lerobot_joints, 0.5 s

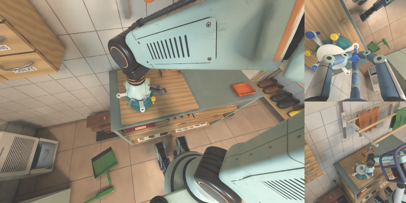R joints -36 -9 117 -9 61 -80, 285 187 201, 2 0 -100, -49 87 -1, 18, tips 0 -17 146, 14 8 146, -15 8 146. Torso joints 124. Base. Camera 53 194 596, 48 -12 -87, -25 -97 0
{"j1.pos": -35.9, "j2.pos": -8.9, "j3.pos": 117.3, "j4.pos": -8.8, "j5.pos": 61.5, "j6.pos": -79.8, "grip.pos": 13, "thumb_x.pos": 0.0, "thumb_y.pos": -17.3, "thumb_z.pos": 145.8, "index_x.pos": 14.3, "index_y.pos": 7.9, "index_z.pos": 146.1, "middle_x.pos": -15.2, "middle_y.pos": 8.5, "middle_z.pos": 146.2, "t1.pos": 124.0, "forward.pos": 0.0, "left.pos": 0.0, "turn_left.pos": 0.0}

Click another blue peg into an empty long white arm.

{"j1.pos": -35.9, "j2.pos": -6.6, "j3.pos": 120.9, "j4.pos": -10.1, "j5.pos": 55.7, "j6.pos": -78.3, "grip.pos": 2, "thumb_x.pos": 0.0, "thumb_y.pos": -0.9, "thumb_z.pos": 137.2, "index_x.pos": -6.5, "index_y.pos": -3.9, "index_z.pos": 133.4, "middle_x.pos": 6.4, "middle_y.pos": -3.4, "middle_z.pos": 132.6, "t1.pos": 124.0, "forward.pos": -0.1, "left.pos": 0.0, "turn_left.pos": 0.0}
